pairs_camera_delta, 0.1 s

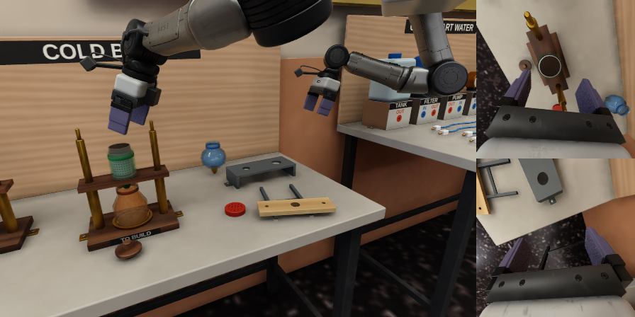R 266 -170 947, -30 92 25, -21 -31 93, 94. L -244 -82 615, -36 87 35, 10 -34 94, 78. Camera 386, -3 -94 -34

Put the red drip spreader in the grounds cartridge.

R: position x=+0 y=+0 z=+0 rotation rx=+0.0 ry=+0.1 rz=+0.0 | L: position x=+40 y=+3 z=+20 rotation rx=+0.0 ry=+0.1 rz=-0.3
